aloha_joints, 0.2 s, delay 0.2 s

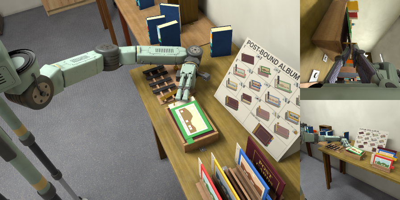R joints -30 70 92 59 22 107 11, 672 -173 68, -75 -66 -3, -1 -3 100, 13. Torso joints 592. Camera 281 -781 817, 28 65 -71, 84 -53 -15
[-0.525, 1.228, 1.600, 1.026, 0.377, 1.868, 0.199, 0.11, 0.592]

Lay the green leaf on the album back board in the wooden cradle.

[-0.583, 1.255, 1.610, 1.088, 0.415, 1.822, 0.184, 0.04, 0.592]
